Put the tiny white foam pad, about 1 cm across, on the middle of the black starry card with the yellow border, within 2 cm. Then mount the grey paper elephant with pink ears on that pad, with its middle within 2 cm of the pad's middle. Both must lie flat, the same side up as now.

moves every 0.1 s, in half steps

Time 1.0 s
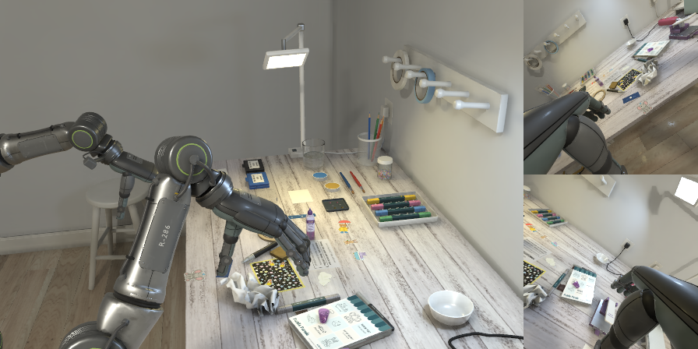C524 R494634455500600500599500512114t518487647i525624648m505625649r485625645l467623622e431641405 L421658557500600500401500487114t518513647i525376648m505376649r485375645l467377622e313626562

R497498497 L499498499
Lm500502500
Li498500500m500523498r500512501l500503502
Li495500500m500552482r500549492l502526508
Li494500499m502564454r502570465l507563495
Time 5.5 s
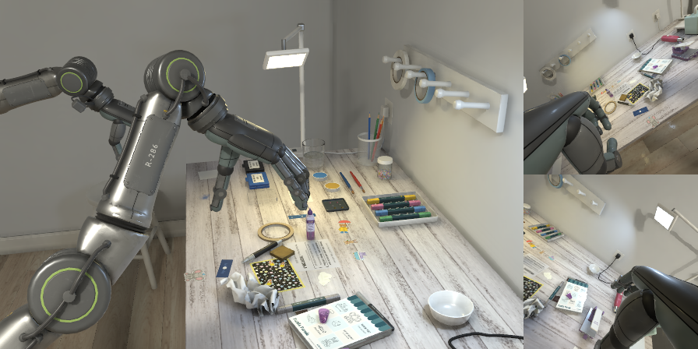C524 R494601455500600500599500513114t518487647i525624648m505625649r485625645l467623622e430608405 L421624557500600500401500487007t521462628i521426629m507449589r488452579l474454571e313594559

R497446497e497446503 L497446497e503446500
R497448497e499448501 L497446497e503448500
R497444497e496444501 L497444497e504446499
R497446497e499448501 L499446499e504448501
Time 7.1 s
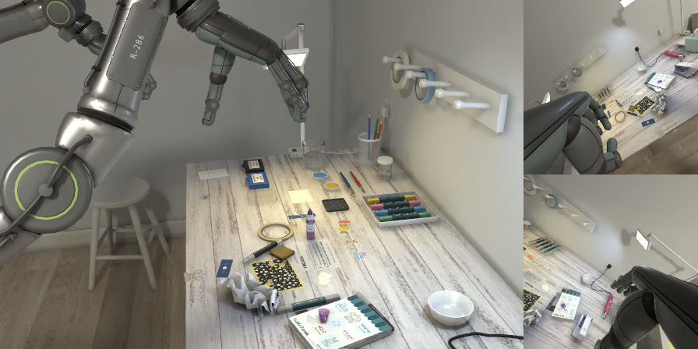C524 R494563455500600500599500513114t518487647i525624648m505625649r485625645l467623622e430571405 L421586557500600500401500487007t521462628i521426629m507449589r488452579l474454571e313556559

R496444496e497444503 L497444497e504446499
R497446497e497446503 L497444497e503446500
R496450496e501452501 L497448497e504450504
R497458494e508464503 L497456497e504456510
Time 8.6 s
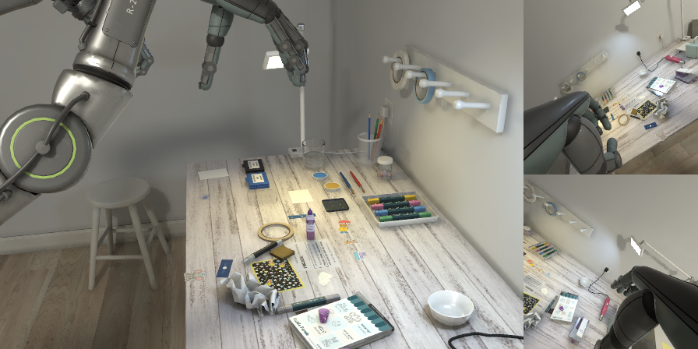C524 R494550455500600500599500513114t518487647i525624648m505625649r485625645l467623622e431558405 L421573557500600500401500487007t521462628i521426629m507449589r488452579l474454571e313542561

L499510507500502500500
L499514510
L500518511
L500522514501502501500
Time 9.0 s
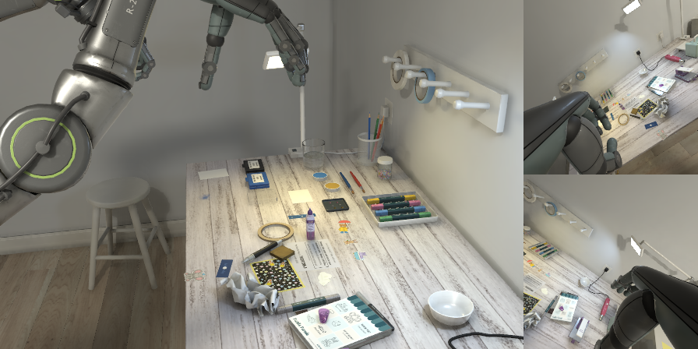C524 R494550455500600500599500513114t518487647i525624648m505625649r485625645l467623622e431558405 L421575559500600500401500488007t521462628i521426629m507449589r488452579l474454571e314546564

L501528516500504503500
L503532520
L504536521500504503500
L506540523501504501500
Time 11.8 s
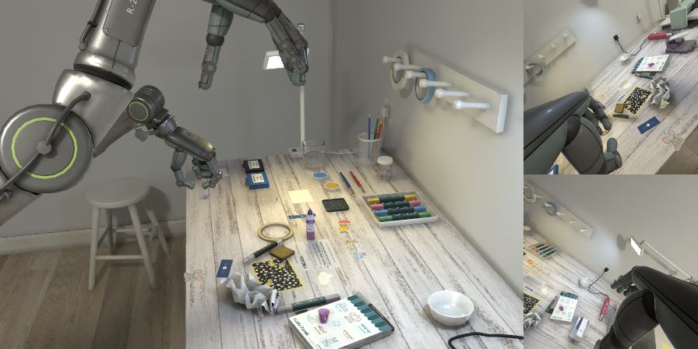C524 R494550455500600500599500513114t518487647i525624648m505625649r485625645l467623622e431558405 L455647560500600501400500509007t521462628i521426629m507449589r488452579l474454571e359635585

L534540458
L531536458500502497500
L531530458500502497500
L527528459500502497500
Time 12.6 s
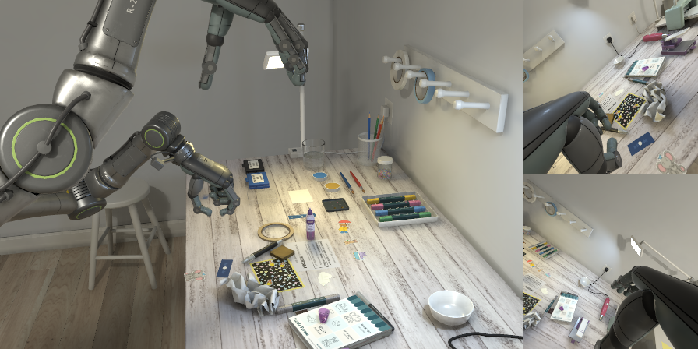C524 R494550455500600500599500513114t518487647i525624648m505625649r485625645l467623622e431558405 L465658548502600500401502512007t521462628i521426629m507449589r488452579l474454571e374654574

L516512470
L511510475
L510506479
L506504483499500499500
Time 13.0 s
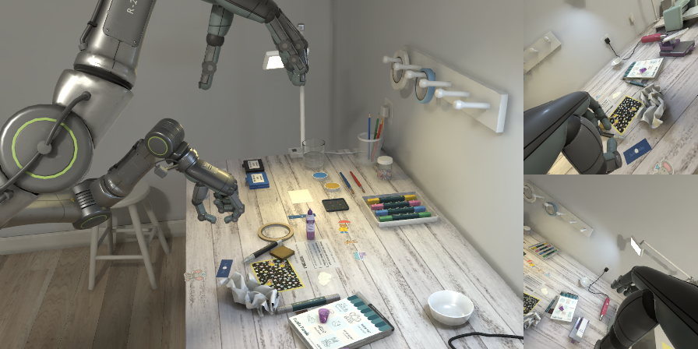C524 R494550455500600500599500513114t518487647i525624648m505625649r485625645l467623622e431558405 L468661543503600500401503512007t521462628i521426629m507449589r488452579l474454571e378658570

L504502487
hold
L500500494
hold
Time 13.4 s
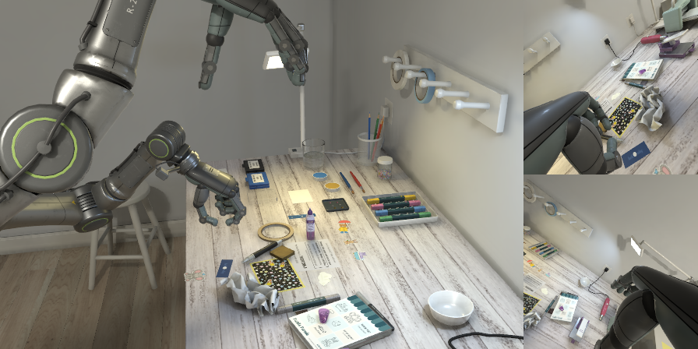C524 R494550455500600500599500513114t518487647i525624648m505625649r485625645l467623622e431558405 L469662541503600499401503512007t521462628i521426629m507449589r488452579l474454571e378659569

hold
hold
L494526500
L492558500
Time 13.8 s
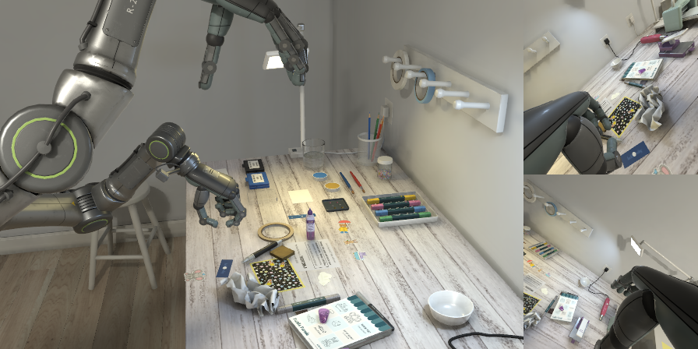C524 R494550455500600500599500513114t518487647i525624648m505625649r485625645l467623622e431558405 L469664541503600499401503512007t521462628i521426629m507449589r488452579l474454571e378660569

L486592500500498500500
L486604500501498499500
L487602499
L490592499501498499500
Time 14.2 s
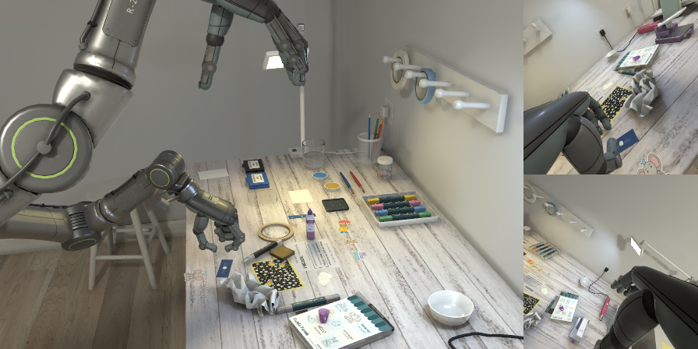C524 R494550455500600500599500513114t518487647i525624648m505625649r485625645l467623622e431558405 L467682541504600500401504512007t521462628i521426629m507449589r488452579l474454571e370671565

L493574499
L494556500
L499532499
hold
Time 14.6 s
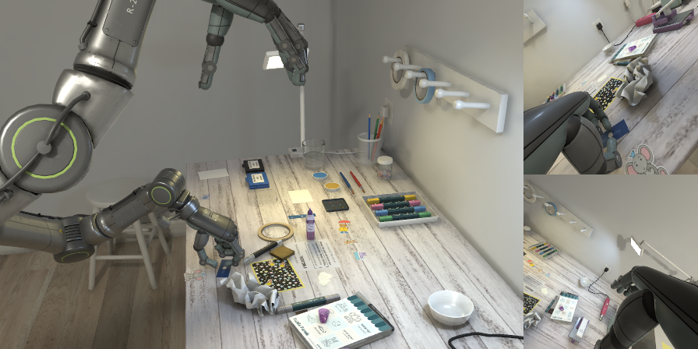C524 R494550455500600500599500513114t518487647i525624648m505625649r485625645l467623622e431558405 L466692542504600500401504511007t521462628i521426629m507449589r488452579l474454571e366679562

L499500499
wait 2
L500498497
L503500500
L507504501
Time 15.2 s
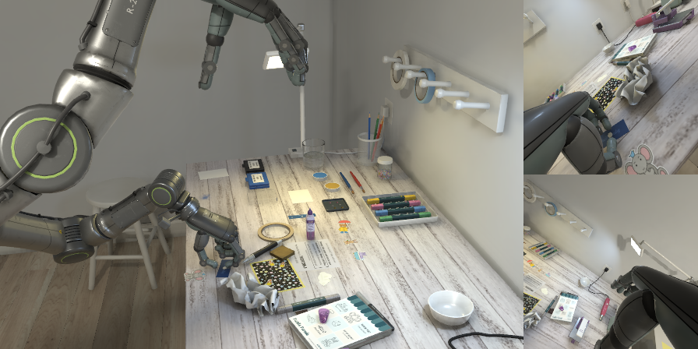C524 R494550455500600500599500513114t518487647i525624648m505625649r485625645l467623622e431558405 L466692542504600500401504511007t521462628i521426629m507449589r488452579l474454571e366679562

L508504503
L507506501
L503506500500498500500
L500506500
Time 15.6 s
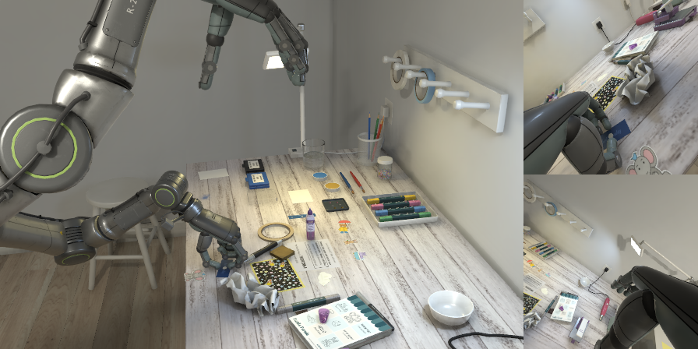C524 R494550455500600500599500513114t518487647i525624648m505625649r485625645l467623622e431558405 L468694542504600500401504511007t521462628i521426629m507449589r488452579l474454571e367680561

L499506499
L499496499
hold
hold
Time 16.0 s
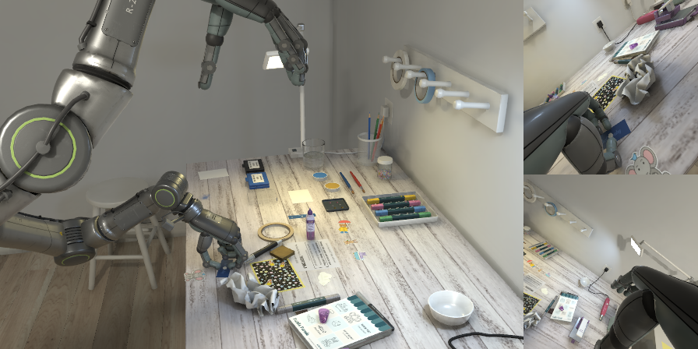C524 R494550455500600500599500513114t518487647i525624648m505625649r485625645l467623622e431558405 L468694542504600500401504510007t521462628i521426629m507449589r488452579l474454571e367680560

hold
hold
hold
Lt500497500i500503500
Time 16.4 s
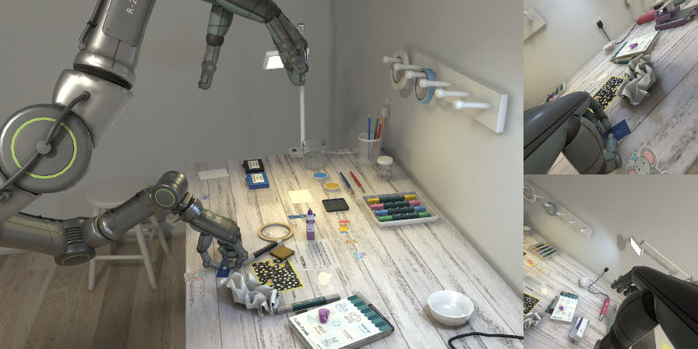C524 R494550455500600500599500513114t518487647i525624648m505625649r485625645l467623622e431558405 L468694542504600500401504510007t521462628i521426629m507449589r488452579l474454571e367680561

Lt500495500i501505500
hold
L499498499t500497500i501505500
Lt500498500i500505500
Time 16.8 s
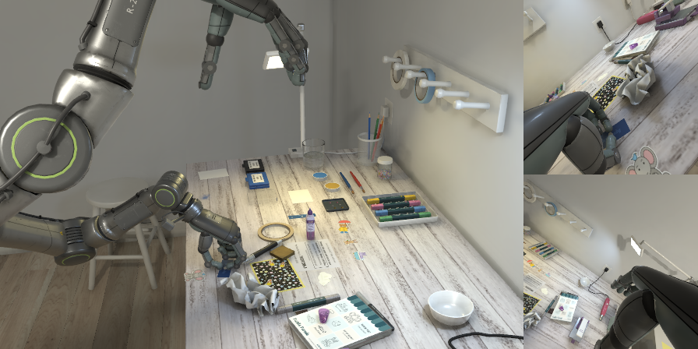C524 R494550455500600500599500513114t518487647i525624648m505625649r485625645l467623622e431558405 L468694542504600500401504510000t521457628i522432630m507449589r488452579l474454571e367680561

Lt500498500i499500500
L499500499t500497500
Lt500496500
L499502499t500496500
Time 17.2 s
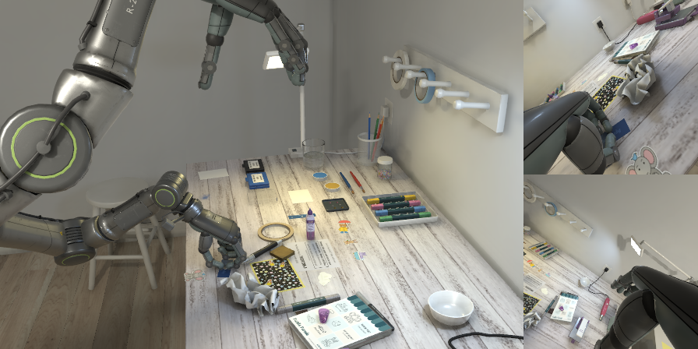C524 R494550455500600500599500513114t518487647i525624648m505625649r485625645l467623622e431558405 L468694542504600500401504510000t521454628i522431630m508448589r488452579l474454571e367680560

Lt500500499i500502499m500500499
L499504499t500496497i501507497m500500497r500500497l501499498
Lt501492495i502510495m500500496r500500496l501499497
Lt501491495i502510495m500500496
Lm500500496r500500496l501499497
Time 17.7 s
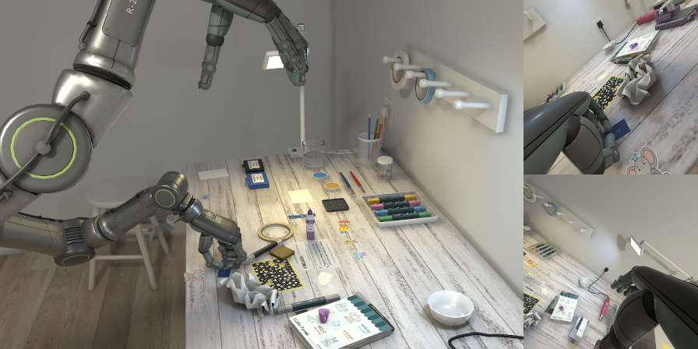C524 R494550455500600500599500513114t518487647i525624648m505625649r485625645l467623622e431558405 L468694542504600500401504510000t521454627i522432629m508448585r488452575l475453568e367680560

Lm500500496l501499497
Lm500500496r500500497
Lm500500496r500499497l500500497
hold
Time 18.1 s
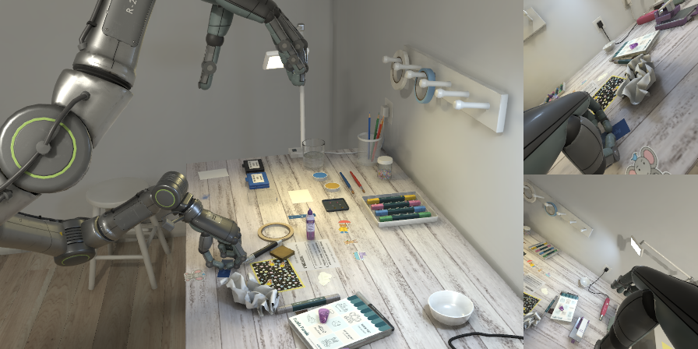C524 R494550455500600500599500513114t518487647i525624648m505625649r485625645l467623622e431558405 L468694542504600500401504510000t521454627i522432629m508448580r488452572l475452565e367680560

Lm500500496r500499497l500500497
hold
L497500497507500501500m500499497r499499497l500499498
L497500494521500499500
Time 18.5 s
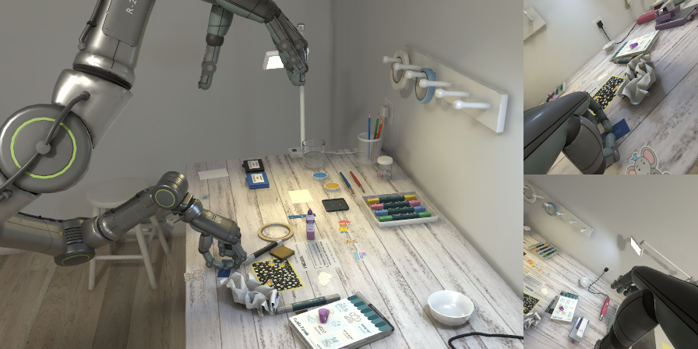C524 R494550455500600500599500513114t518487647i525624648m505625649r485625645l467623622e431558405 L468694542504600501401504510000t521454627i522432629m508448576r488451568l475452562e367680560

L497502491535500496500
L497502491544498496500m500499499r500498499l500499499
L496502493540498497500
hold
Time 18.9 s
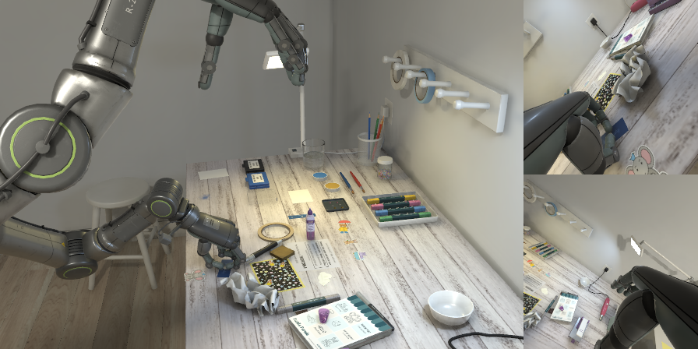C524 R494550455500600500599500513114t518487647i525624648m505625649r485625645l467623622e431557405 L468693542506597522401504510000t520455627i522432629m508447575r488449567l474450561e370686552

L497504497511500500500
hold
hold
hold
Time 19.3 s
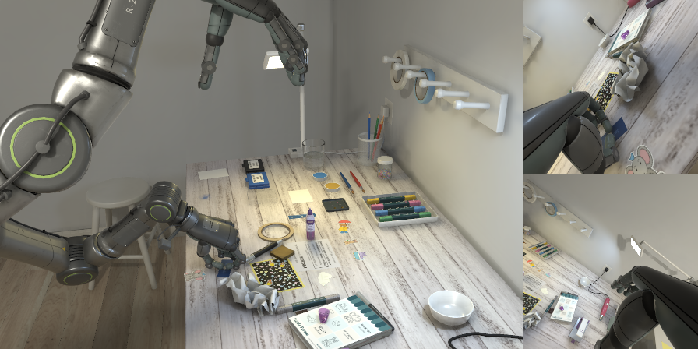C524 R494550455500600500599500513114t518487647i525624648m505625649r485625645l467623622e431557405 L468693542507596526401504510000t520455627i522432629m508446575r488449567l474450561e371688550

L499494499i501509496
L499490499t502493496i501507497
L497476500t502494497
L499466499t502496498i501504498r500500499
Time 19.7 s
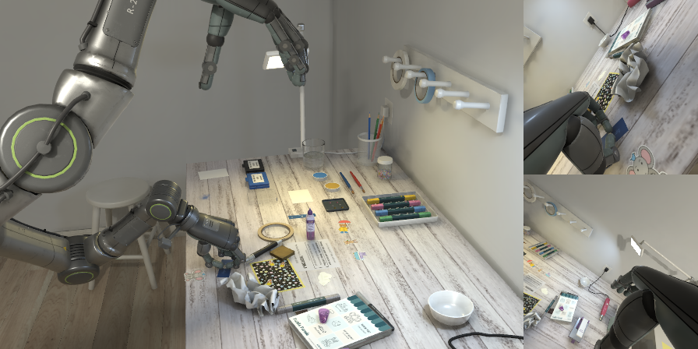C524 R494550455500600500599500513114t518487647i525624648m505625649r485625645l467623622e431558405 L468692542506596527401504510000t521455628i522432629m508446575r488449567l474450561e372687551

L499470499t501496498
Lt500496498
L499494499
hold
